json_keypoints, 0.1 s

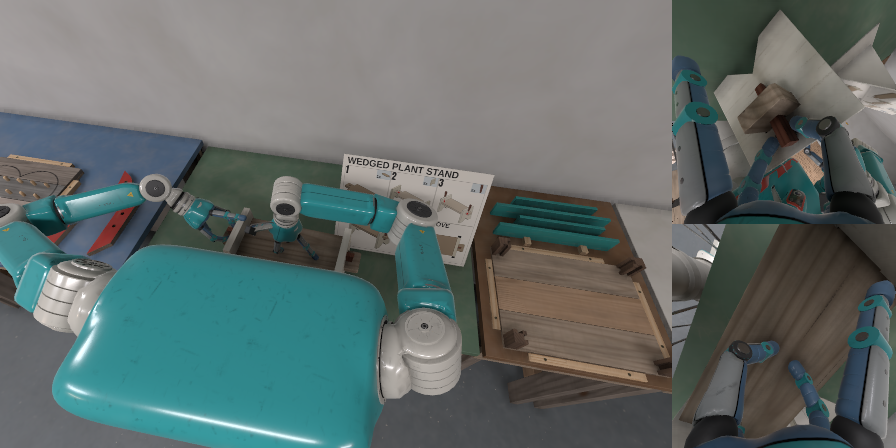R 329 45 137, 0 14 -99, 97 -25 -3, 19, tips 0 -17 123, 95 0 110, 0 16 123, -96 0 109. L 336 201 145, -4 -75 -66, 100 -4 -2, 22, tips 0 18 123, 96 0 109, 0 -17 123, -96 0 109. Base. Camera -92 -152 878, 57 8 -82, 17 -99 2
{"right": {"points": [328.2, 28.3, 255.6, 309.5, 50.5, 137.5, 347.7, 40.5, 136.1], "thumb": [0.0, -16.7, 122.8], "index": [95.2, 0.0, 109.5], "middle": [0.0, 16.2, 122.9], "ring": [-95.7, 0.0, 109.1]}, "left": {"points": [341.5, 291.0, 223.8, 357.1, 200.0, 144.4, 315.2, 201.8, 145.2], "thumb": [0.0, 18.1, 123.5], "index": [96.1, 0.0, 108.7], "middle": [0.0, -17.3, 122.8], "ring": [-96.1, 0.0, 108.7]}, "base": [0.0, 0.0, 0.000]}

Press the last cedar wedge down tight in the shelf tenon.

{"right": {"points": [328.1, 28.2, 255.4, 309.3, 50.4, 137.3, 347.6, 40.4, 136.0], "thumb": [0.0, -17.4, 123.4], "index": [96.8, 0.0, 108.0], "middle": [0.0, 16.7, 123.0], "ring": [-96.2, 0.0, 108.6]}, "left": {"points": [341.0, 290.3, 227.1, 356.8, 199.3, 147.6, 314.6, 201.1, 148.4], "thumb": [0.0, 17.7, 123.6], "index": [95.6, 0.0, 109.4], "middle": [0.0, -17.6, 123.0], "ring": [-95.6, 0.0, 109.5]}}
